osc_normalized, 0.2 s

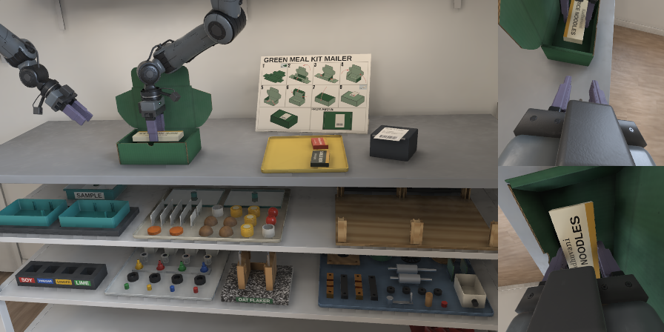R 301 64 82, -1 0 -100, 100 -5 -1, 58. L 276 297 154, -3 -71 -71, -100 5 0, 37. Base. Camera -1137 -449 534, 92 13 -36, 12 -99 -6

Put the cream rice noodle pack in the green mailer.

[-0.006, 0.009, -0.199, 0.000, 0.000, 0.000, -0.12, 0.000, 0.000, 0.000, 0.000, 0.000, 0.000, 0.22, 0.000, 0.000, 0.000]
